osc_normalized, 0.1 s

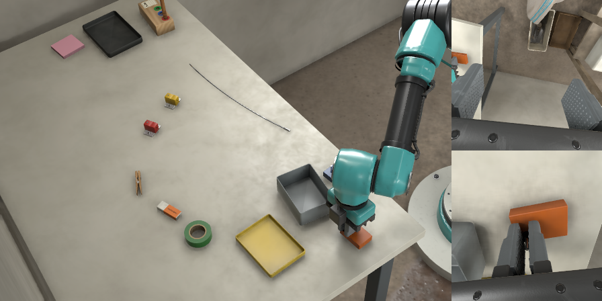R 790 65 830, 0 1 -100, 0 100 1, 9. L 604 317 1119, 0 0 -100, 0 100 0, 94. Camera 1404 612 2021, -34 -57 -75, -80 60 -9

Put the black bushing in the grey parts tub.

[0.000, 0.000, 0.000, 0.000, 0.000, 0.000, 1.00, 0.000, 0.000, 0.000, 0.000, 0.000, 0.000, -1.00]
